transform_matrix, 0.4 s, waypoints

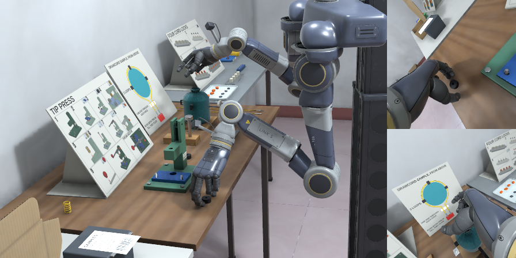R 491 -410 210, 71 33 -62, 42 -91 0, 48, tips 15 4 124, 15 90 125, 7 44 74, -10 40 66, -22 39 59. L 379 238 15, 0 0 -100, -53 -85 0, 48, tips 15 -14 125, 24 -76 125, 6 -77 125, -10 -40 66, -22 -39 60. Base. Camera 257 1651 714, 10 -94 -33, -99 -8 -6
right matrix: 0.558 0.423 0.714 0.491 0.264 -0.906 0.331 -0.410 0.786 0.004 -0.618 0.210; gripper: 0.048; thumb: 0.015 0.004 0.124; index: 0.015 0.090 0.125; middle: 0.007 0.044 0.074; ring: -0.010 0.040 0.066; little: -0.022 0.039 0.059
left matrix: 0.848 -0.530 0.001 0.379 -0.530 -0.848 -0.003 0.238 0.002 0.002 -1.000 0.015; gripper: 0.048; thumb: 0.015 -0.014 0.125; index: 0.024 -0.076 0.125; middle: 0.006 -0.077 0.125; ring: -0.010 -0.040 0.066; little: -0.022 -0.039 0.060
base: 0.000 0.000 0.000

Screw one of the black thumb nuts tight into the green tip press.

right matrix: 0.558 0.423 0.713 0.491 0.265 -0.906 0.330 -0.410 0.786 0.004 -0.618 0.210; thumb: 0.015 0.003 0.124; ring: -0.010 0.041 0.065; little: -0.021 0.039 0.060
left matrix: 0.848 -0.530 -0.001 0.379 -0.530 -0.848 -0.002 0.239 0.000 0.003 -1.000 0.012; gripper: 0.035; thumb: 0.015 -0.021 0.125; index: 0.024 -0.069 0.126; middle: 0.006 -0.070 0.125; little: -0.021 -0.039 0.059
